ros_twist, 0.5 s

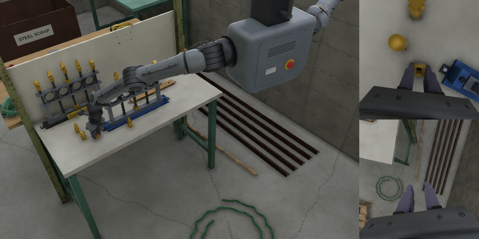R 460 -347 374, 22 14 -97, 54 -84 0, 27. L 453 721 21, 23 12 -97, 48 -88 0, 25. Base. Camera -948 843 1260, 68 -31 -66, -45 -89 -5

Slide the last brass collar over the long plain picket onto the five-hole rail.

right_twist: {linear: {x: 0.000, y: 0.000, z: 0.000}, angular: {x: 0.00, y: 0.00, z: 0.00}}
right_gripper: {position: 0.027}
left_twist: {linear: {x: 0.008, y: -0.005, z: 0.113}, angular: {x: 0.00, y: 0.00, z: -0.05}}
left_gripper: {position: 0.001}
cmd_vel: {linear: {x: 0.000, y: 0.000}, angular: {z: 0.000}}
